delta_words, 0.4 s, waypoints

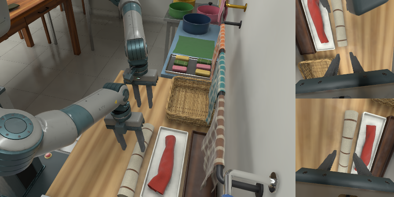R -34 722 527, 21 98 -6, 94 -22 -25, 66. L 8 668 711, 14 99 -4, -96 15 25, 39. Base. Camera 1616, 2 67 75, 100 -3 0

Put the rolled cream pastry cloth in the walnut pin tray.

R right 2 down 2 away 5 tipright 1 L right 3 up 4 away 10 tipright 1 B500500500
